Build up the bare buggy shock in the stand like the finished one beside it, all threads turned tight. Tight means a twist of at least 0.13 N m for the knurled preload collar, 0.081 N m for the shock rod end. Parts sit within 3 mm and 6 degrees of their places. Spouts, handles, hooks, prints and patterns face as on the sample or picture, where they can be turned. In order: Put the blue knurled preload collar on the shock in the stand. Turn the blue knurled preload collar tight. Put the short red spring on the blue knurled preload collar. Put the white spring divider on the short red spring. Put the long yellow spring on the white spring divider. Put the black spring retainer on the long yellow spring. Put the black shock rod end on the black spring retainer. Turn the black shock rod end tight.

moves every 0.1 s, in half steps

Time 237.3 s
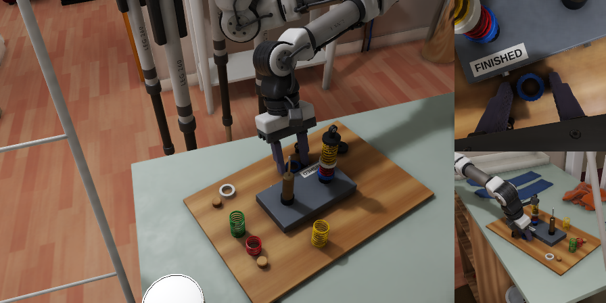C545 R525652386515593466408500460046e585587463

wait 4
R500498500500500500481
hold
hold
hold
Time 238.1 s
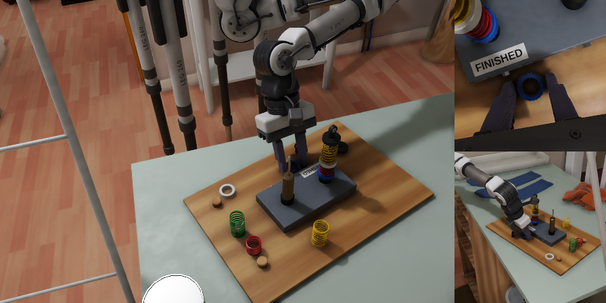C545 R525652386515593466408500460032e585586463

hold
hold
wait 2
R500482500
R500462500500494500500
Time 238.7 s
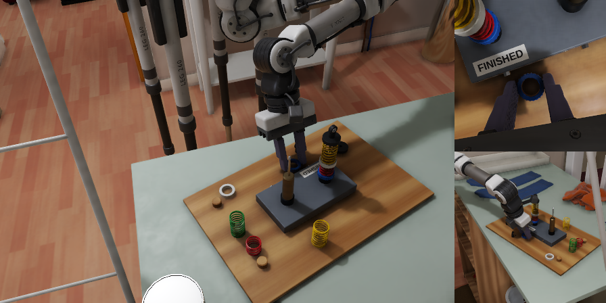C545 R525650386515593466409500459032e585586463

R500440497500476500500e492494483
R500428492500460500500e484488466
R499428487500448500500e471468455
R498432483501440499500e469476441
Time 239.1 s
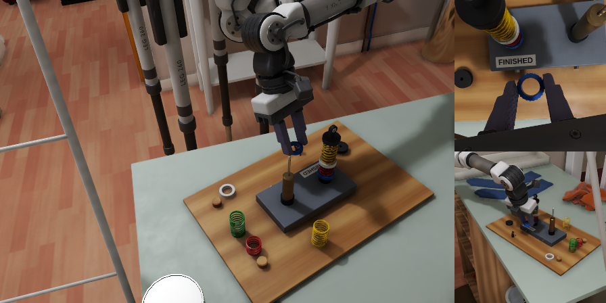C545 R525634384525593472427500432032e582582458

R496438479501436499500e465476440
R496446476500436500500e456462448
R495448474500436500500e452454455
R492450472500436500500e449456455
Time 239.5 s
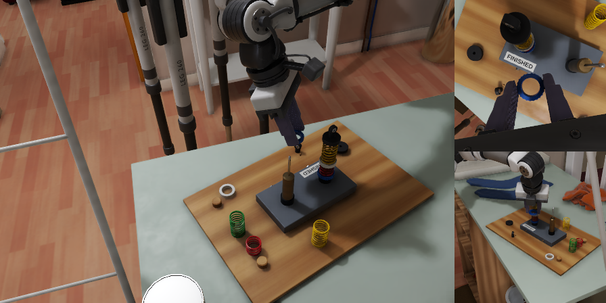C545 R524622378535593488467500406032e573574446

R490454466500436500500e445462453
R488456462500436500500e443468452
R486458456500438500500e442476450
R484464452500444500500e443484449
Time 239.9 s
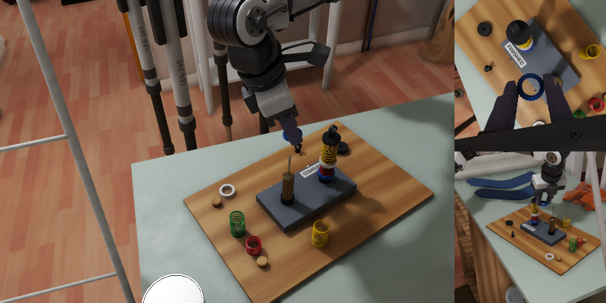C545 R522613369537593506514501401032e560567435

R486480453499456499500e450496453
R488496459499470499500
R494510473500482500500
R496520487500488500500
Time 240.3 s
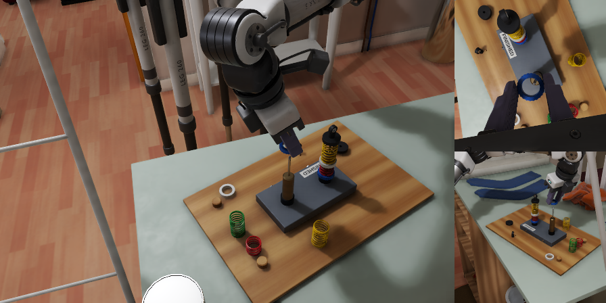C545 R519613362535593514535501406032e552568427

R499516496
hold
hold
R503520500
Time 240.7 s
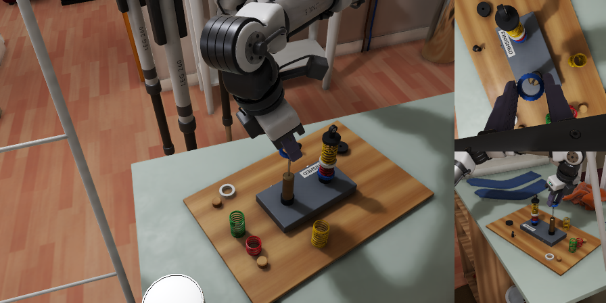C545 R519614362535593514536500407032e552569426

R504542499
R503558500
R501562501
R500552500
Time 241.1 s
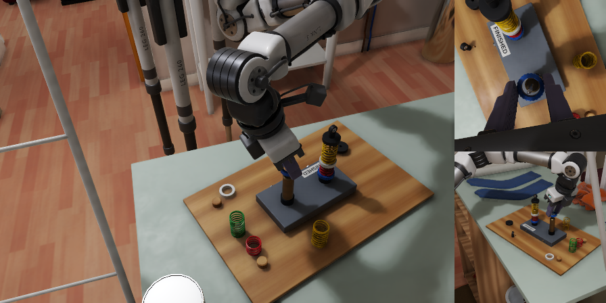C545 R520627362535593514536500407032e554573425

R501542499
R500548500
R500558500
R500556500
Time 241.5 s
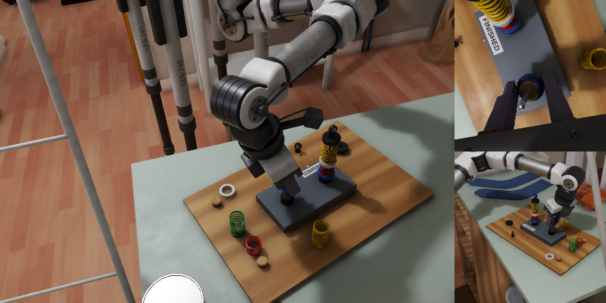C545 R520638362535593514536500407032e556577424

R500544500
R500524500
hold
hold
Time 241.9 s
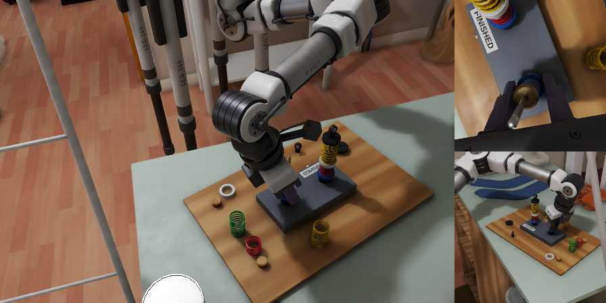C545 R520643362535593514536500407032e557580423

hold
R500500500500520500500
R500500500500542500500
R500500500499564501500
